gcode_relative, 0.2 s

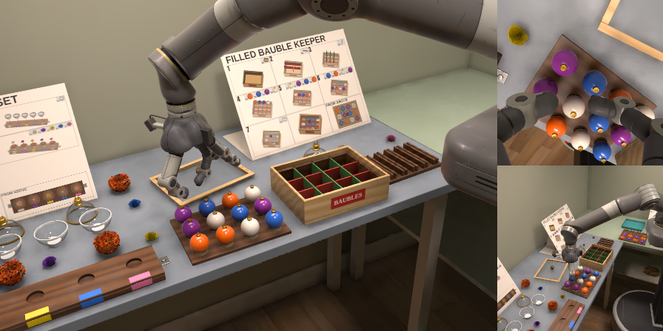R 596 375 897, 0 -1 -100, 33 -94 1, 31, tips 0 -36 160, 30 124 157, 0 19 160, -30 121 160. Base. Camera -213 811 1455, 70 -51 -49, -62 -78 -7

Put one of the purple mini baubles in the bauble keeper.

G91 G1 X7.1 Y18.7 Z-5.4 A0.1 B-0.1 C1.2 S23.1
M100 (thumb) 0.0 2.9 0.4
M100 (middle) 0.0 -3.4 0.1
